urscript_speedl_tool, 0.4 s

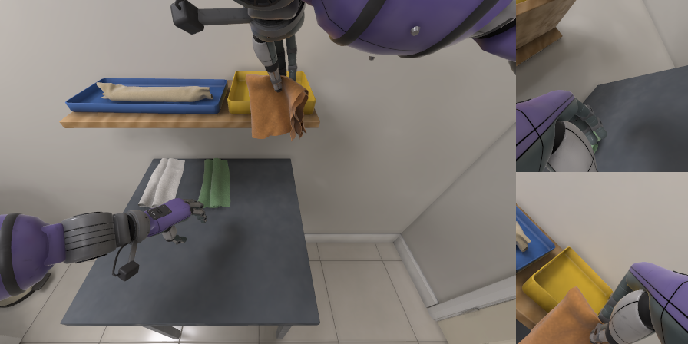R 34 134 370, 23 94 27, 0 -27 96, 0, tips 14 38 126, 17 52 126, 4 50 126, -13 47 122. L -172 471 266, 17 97 19, -62 26 -74, 51, tips 15 -14 124, 21 -79 125, 4 -79 125, -12 -80 122. Base. Head 0 45. Camera 559, 0 70 71, 100 0 0

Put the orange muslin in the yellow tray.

speedl(in_tool([0.004, 0.068, 0.023, 0.15, 0.01, -0.03]), a=5) # right
rq_move(255) # right
set_thumb([0.000, 0.000, 0.000]) # right
set_index([0.000, 0.000, 0.000]) # right
set_middle([0.000, 0.000, 0.000]) # right
set_ring([0.000, 0.000, 0.000]) # right
speedl(in_tool([0.000, 0.000, 0.000, 0.00, 0.00, 0.00]), a=5) # left
rq_move(120) # left
set_thumb([0.000, 0.000, 0.000]) # left
set_index([0.000, 0.000, 0.000]) # left
set_middle([0.000, 0.000, 0.000]) # left
set_ring([0.000, 0.000, 0.000]) # left
set_base([0.000, 0.000, 0.000])
set_head([0.00, 0.00])
